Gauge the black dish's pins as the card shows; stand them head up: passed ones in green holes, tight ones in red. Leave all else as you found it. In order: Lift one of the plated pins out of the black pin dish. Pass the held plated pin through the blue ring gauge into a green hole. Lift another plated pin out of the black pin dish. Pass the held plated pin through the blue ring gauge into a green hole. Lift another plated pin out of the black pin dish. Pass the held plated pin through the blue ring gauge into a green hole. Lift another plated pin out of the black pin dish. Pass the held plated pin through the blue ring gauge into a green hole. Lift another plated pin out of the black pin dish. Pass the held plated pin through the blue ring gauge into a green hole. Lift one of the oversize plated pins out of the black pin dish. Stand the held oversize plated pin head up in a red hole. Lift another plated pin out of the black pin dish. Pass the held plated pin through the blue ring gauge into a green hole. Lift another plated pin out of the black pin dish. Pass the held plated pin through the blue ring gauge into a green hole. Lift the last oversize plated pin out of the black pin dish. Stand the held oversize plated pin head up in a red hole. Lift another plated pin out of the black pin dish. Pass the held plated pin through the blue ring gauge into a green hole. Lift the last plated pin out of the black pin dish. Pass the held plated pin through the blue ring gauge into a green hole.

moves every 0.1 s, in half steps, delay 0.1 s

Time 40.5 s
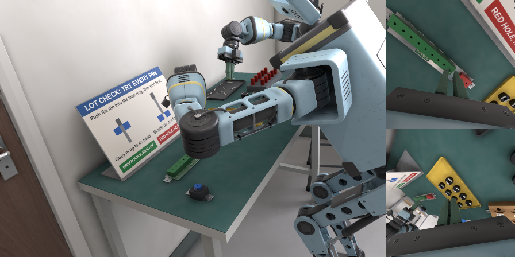C526 R522610585482581444575548545003e601581645 L483627506500600501506499600012e490588430

R518480452457574447500e520496508 L559438578529512491500
R516488446457568445500e514498506 L568446592535514491500
R511494442460558448500e507494502 L569448595537514492500
R502512447474536466500e492500496 L571450595539514491500
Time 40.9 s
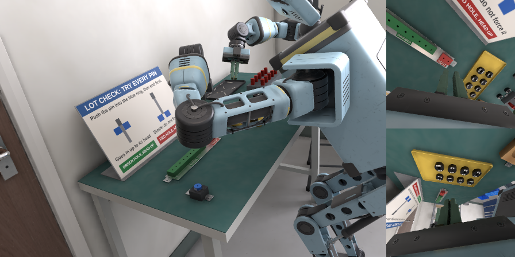C526 R525606574477569431597518486003e605580647 L494612521506598520513479597012e487585437

R493524458489514487500e483508493 L570450593537512492500
R493520477e483510493 L569448595537512492500
R498508492 L569450595538512494500
L564470595534510495500
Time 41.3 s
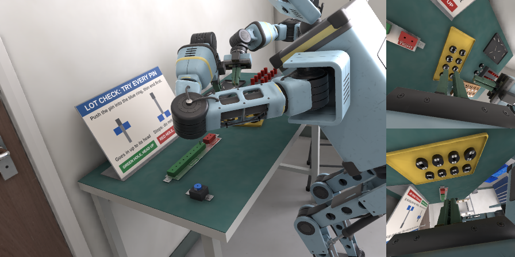C526 R525610565476564427595499469003e603581646 L509601541515588545520453586012e485583447

L557494591528508497500
L537520568516506499500
L517532541
L504524518502500499500
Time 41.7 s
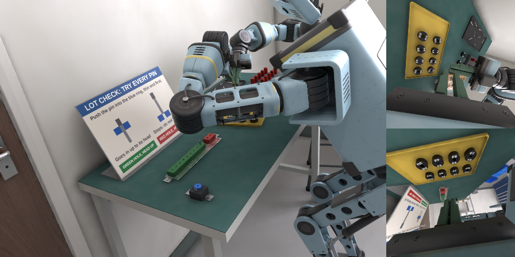C526 R525610565476564427595500469003e603581646 L521598559520577560524436573012e483587461

hold
hold
hold
L502510508
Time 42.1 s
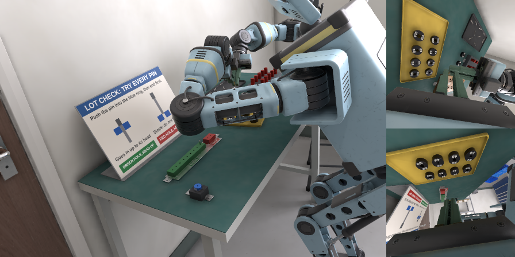C526 R525610565476564427595500469003e603581646 L521601561520577561524436573012e483589462

L506518513499498503500
L506516511
L502508506
hold
